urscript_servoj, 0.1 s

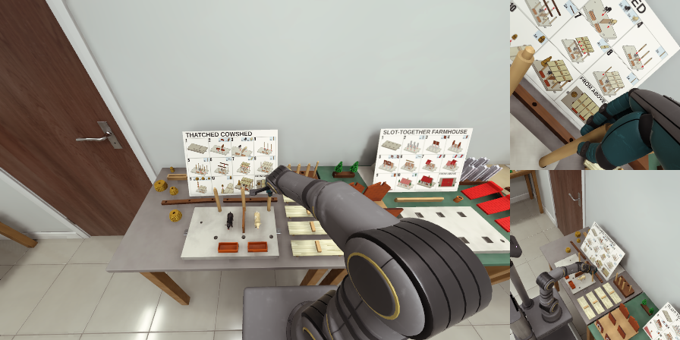R joints -27 -3 -12 126 -30 21 40, 461 92 139, 3 0 -100, 100 -1 3, 6, tips 13 29 104, 20 47 105, 5 49 105. Torso joints 484. Base. Camera 22 157 662, 74 -2 -68, -2 -100 0
servoj([-0.4774, -0.0444, -0.2060, 2.2010, -0.5221, 0.3715, 0.7023])
rq_move(236)
set_thumb([0.013, 0.029, 0.104])
set_index([0.020, 0.047, 0.105])
set_middle([0.005, 0.049, 0.105])
set_torso([0.484])
set_base([0.000, 0.000, 0.0000])

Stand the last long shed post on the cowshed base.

servoj([-0.4709, -0.0490, -0.2045, 2.2289, -0.5538, 0.3385, 0.7368])
rq_move(255)
set_thumb([0.014, 0.040, 0.100])
set_index([0.018, 0.041, 0.103])
set_middle([0.005, 0.044, 0.103])
set_base([0.000, 0.000, 0.0001])
